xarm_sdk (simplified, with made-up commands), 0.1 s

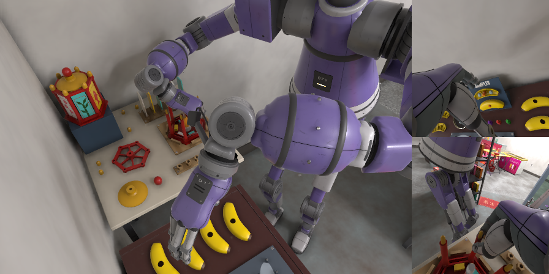R 228 -334 916, -34 -5 -94, -14 99 0, 2, tips 15 36 124, 16 59 125, 7 45 63, -10 43 56. L 605 -7 1113, 0 0 -100, -100 0 0, 96, tips 15 12 123, 21 -106 124, 4 -106 125, -13 -107 122. Base. Camera 759 192 1632, -48 -46 -75, -61 79 -8
right.set_servo_cartesian([228.0, -334.2, 915.7, -179.9, -19.8, -171.8])
right.set_gripper_position(14)
right.move_thumb(15.3, 35.5, 124.4)
right.move_index(15.7, 59.4, 125.3)
right.move_middle(6.9, 44.9, 62.7)
right.move_ring(-9.9, 43.3, 55.5)
left.set_servo_cartesian([604.7, -7.1, 1113.3, 180.0, 0.0, -89.9])
left.set_gripper_position(850)
left.move_thumb(15.0, 12.0, 123.1)
left.move_index(21.1, -105.7, 124.2)
left.move_middle(3.9, -106.2, 125.3)
left.move_ring(-12.6, -106.9, 121.5)
base.move(0.0, 0.0, 0.0)

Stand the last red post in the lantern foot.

right.set_servo_cartesian([228.0, -334.2, 916.7, -179.9, -19.8, -171.8])
right.set_gripper_position(28)
right.move_thumb(15.3, 34.5, 124.4)
right.move_index(15.7, 60.7, 125.2)
right.move_middle(6.9, 44.9, 62.6)
right.move_ring(-9.9, 43.3, 55.4)
left.set_servo_cartesian([605.0, -7.1, 1113.4, 180.0, 0.0, -89.9])
